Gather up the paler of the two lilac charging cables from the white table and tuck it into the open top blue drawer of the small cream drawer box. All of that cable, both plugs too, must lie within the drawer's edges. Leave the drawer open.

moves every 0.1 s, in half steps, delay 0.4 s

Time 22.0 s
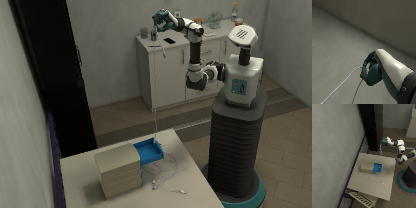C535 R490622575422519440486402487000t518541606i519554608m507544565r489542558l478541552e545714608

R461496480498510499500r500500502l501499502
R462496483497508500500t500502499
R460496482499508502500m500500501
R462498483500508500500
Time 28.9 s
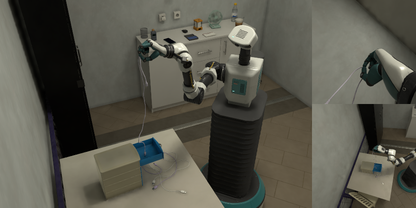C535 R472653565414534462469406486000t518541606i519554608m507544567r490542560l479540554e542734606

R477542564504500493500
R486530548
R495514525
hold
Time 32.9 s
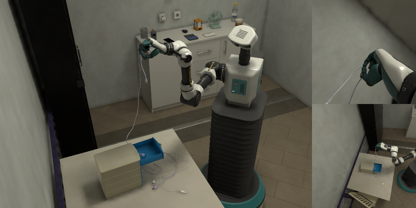C535 R472658579414536463467407485000t518541606i519554608m507544567r490542560l479540554e537739608

R529462496
R520474501497500503500
R510488501
hold
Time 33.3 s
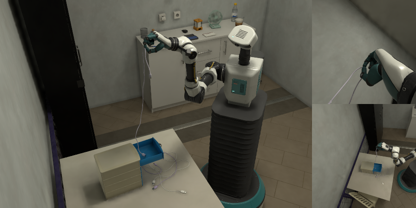C535 R479647575413531462472405488000t518541606i519554608m507544567r490542560l479540554e543732605

hold
hold
hold
hold
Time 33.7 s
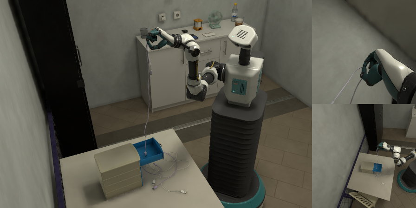C535 R482643574412529462473404489000t518541606i519554608m507544567r490542560l479540554e545729605

hold
hold
hold
hold
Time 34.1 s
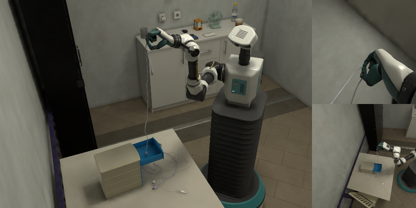C535 R481643574412529462473404489000t518541606i519554608m507544567r490542560l479540554e545729605

hold
hold
hold
hold
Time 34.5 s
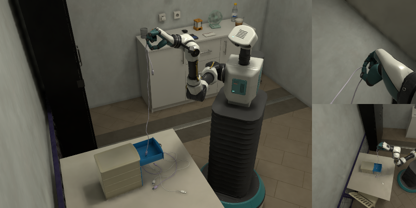C535 R481643574412529462473404489000t518541606i519554608m507544567r490542560l479540554e545729605

R505494504
R505482510500500503500
R506466515499500504500
R506458518499500504500
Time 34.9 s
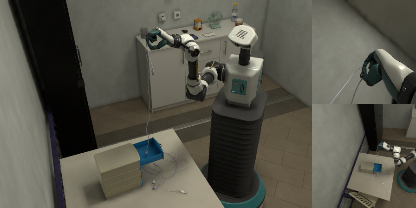C535 R481643574412529462473404489000t518541606i519554608m507544567r490542560l479540554e545729605

R506460515499500504500
R505474510
hold
R504496501499500502500
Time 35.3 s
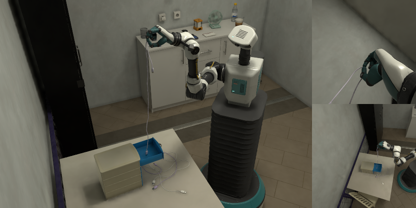C535 R481639576412527462475404489000t518541606i519554608m507544567r490542560l479540554e545727605

hold
hold
hold
hold
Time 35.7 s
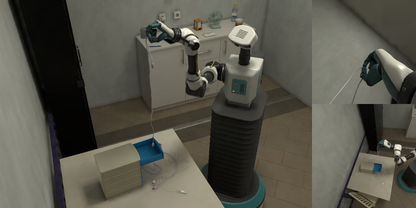C535 R482635577411526461476403489000t518541606i519554608m507544567r490542560l479540554e544723606

hold
hold
hold
hold
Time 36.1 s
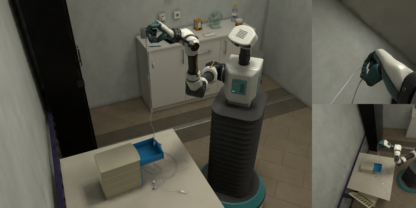C535 R482635577411525461477403490000t518541606i519554608m507544567r490542560l479540554e544723606

hold
hold
hold
hold
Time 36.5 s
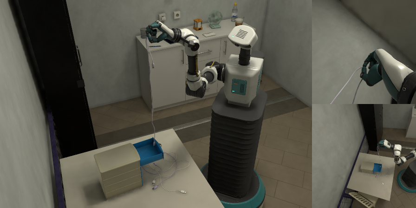C535 R482635577411525461477403490000t518541606i519554608m507544567r490542560l479540554e544723606

hold
hold
hold
hold
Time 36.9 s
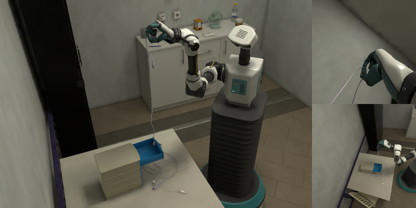C535 R482635577411525461477403490000t518541606i519554608m507544567r490542560l479540554e544723606

R500514497501500498500
R495532490501500496500
R487548484502500494500
R481550482502500494500
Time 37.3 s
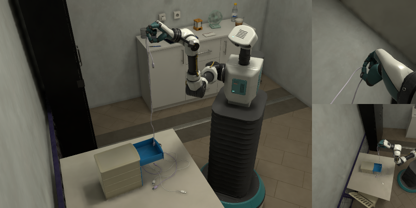C535 R482635577411525461477403490000t518541606i519554608m507544567r490542560l479540554e544723606

R470550480502500494500
R460550479502500494500
R447554473502500494500
R436558470504500495500
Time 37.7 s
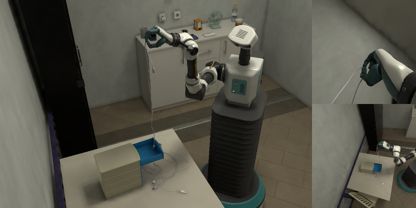C535 R480643575412528462474404489000t518541606i519554608m507544567r490542560l479540554e544727605

R432560469503500497500
R437556473501500496500
R451546477
R466530484501500498500
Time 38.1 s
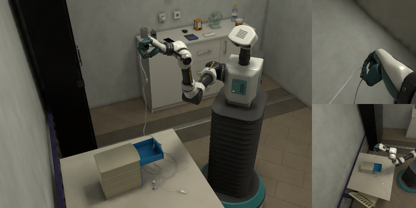C535 R470654570413532462470405487000t518541606i519554608m507544567r490542560l479540554e540735607

R484514491
R497502497500500500500
R504496501
hold
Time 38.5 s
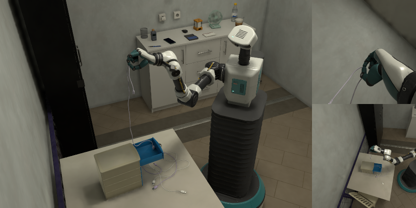C535 R458665565414535462468406486000t518541606i519554608m507544567r490542560l479540554e534741610

hold
hold
hold
hold
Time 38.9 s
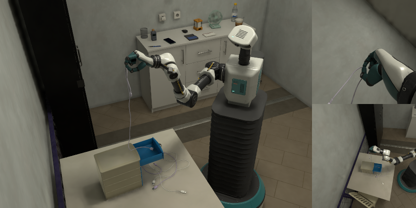C535 R456666564414535463468406486000t518541606i519554608m507544567r490542560l479540554e533742611

hold
hold
hold
hold
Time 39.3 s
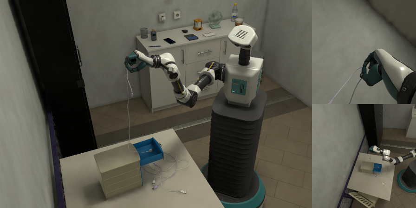C535 R456666564414535463468406486000t518541606i519554608m507544567r490542560l479540554e533742611

hold
hold
hold
hold
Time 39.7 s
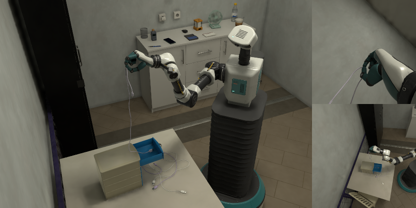C535 R456666564414535463468406486000t518541606i519554608m507544567r490542560l479540554e533741611

hold
hold
hold
hold
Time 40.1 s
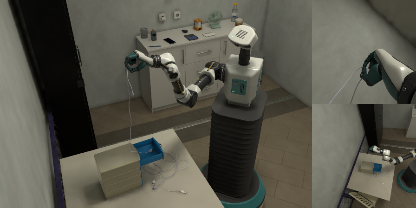C535 R456666564414535463468406486000t518541606i519554608m507544567r490542560l479540554e533741611

hold
R517512511503500497500
R530528523504502493500
R547550537505504491500
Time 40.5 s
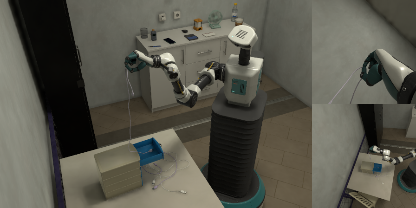C535 R456666564414535463468406486000t518541606i519554608m507544567r490542560l479540554e533741611

R558564549508504488500
R563576559509504486500
R561576565510506485500
R550564558509506486500t500503499i500498499
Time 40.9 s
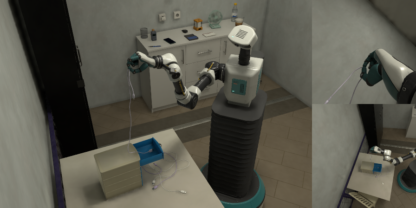C535 R459671567415539464465408485000t518541606i519554608m507544567r490542560l479540554e534744610

R537548549508506488500i500497499m500500499r500500499l500500499
R529540543508506488500
R528538542508506488500t501503498i501497498m500500498r500500498l500501498
R529536540506506490500t501504498i501496498
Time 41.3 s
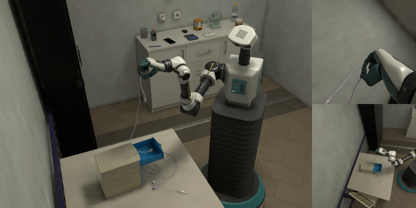C535 R471686578418547468457412481000t518541606i519554608m507544567r490542560l479540554e537758611

R529536540505506491500
R526536540505506491500m500500499r500501499
R525536542505506491500i500497498
R525536542505506491500t500503498
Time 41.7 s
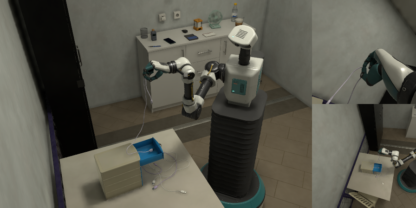C535 R476695586420555474450416479000t518541606i519554608m507544566r490542559l478541553e540765611

R528536542508508491500t500502499i500498499m499500501r500499501l501499501
R528536542508508491500m499500502r500499502
R529538543506508490500m500500503l501499502
R534552555508512488500
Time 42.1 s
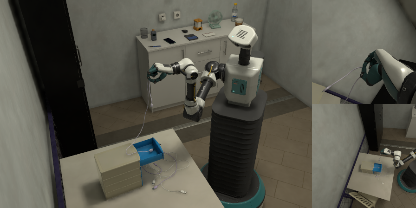C535 R480702593423559478445420479000t518541606i519554608m507544565r490542558l478541552e541770612

R543566570510516485500r500500501l500500501
R549574578511518483500
R551574580513520482500t500503498
R548574580513522482500i501497498
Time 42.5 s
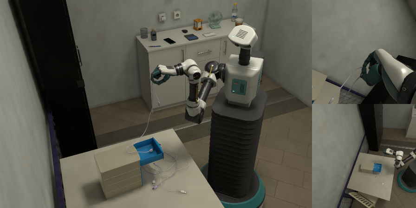C535 R486711603426565485438425478000t517541606i519554608m506544567r490542559l479540554e544774613

R543572579514524483500t501504498m500500499r500500499l500501499
R540568573514526483500m500500498r500500498
R535562564513526485500r500501498l500501498
R530550551512526486500m500500498r500501498
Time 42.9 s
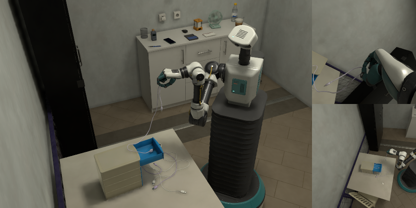C535 R495727619432574499428433481000t517541606i519554608m507544568r490542560l478540555e550782615

R522536539511524491500
R515518523508516496500
R508504509504508498500
Rt500502499i500498499m500500501r500500501l501500501
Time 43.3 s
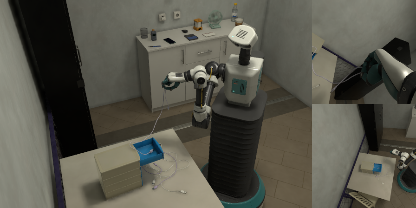C535 R502741633442580516419443489000t518541606i519554608m507544566r490542558l478541553e555790619

Rm500500502r500499502l501499501
Rl501499502
Rm500500502
Rr500500501
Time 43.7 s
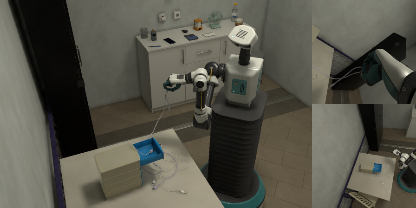C535 R504745637446581524416446495000t518541606i519554608m507544565r490542558l478541552e557794622

hold
hold
hold
hold
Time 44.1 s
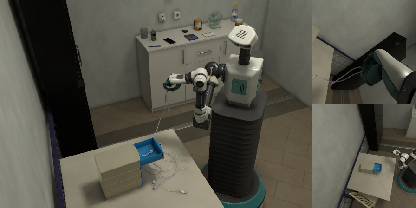C535 R504744637446581524416446495000t518541606i519554608m507544567r490541560l479540554e556794622

hold
hold
hold
hold
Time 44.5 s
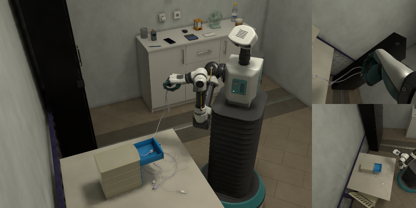C535 R504744637446581524416446495000t518541606i519554608m507544568r490542560l479540554e556794622

hold
hold
hold
hold
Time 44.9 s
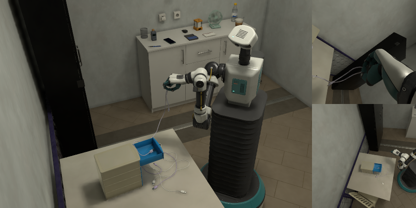C535 R504744637446581524416446495000t518541606i519554608m507544568r490542560l479540554e556794622

hold
hold
hold
hold
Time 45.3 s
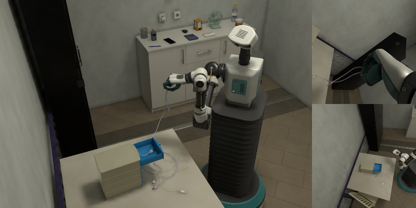C535 R504744637446581524416446495000t518541606i519554608m507544568r490542560l479540554e556794622

hold
R496490483497492500500
R487482463493484502500
R481472436490476502500
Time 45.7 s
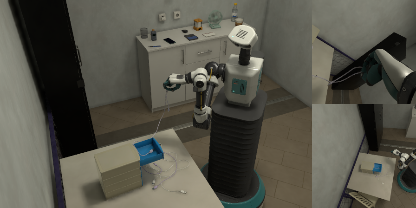C535 R504744637446581524416446495000t518541606i519554608m507544568r490542560l479540554e556794622

R478464418489472501500
R476456404486466498500
R479454395485464496500
R481458392487464494500
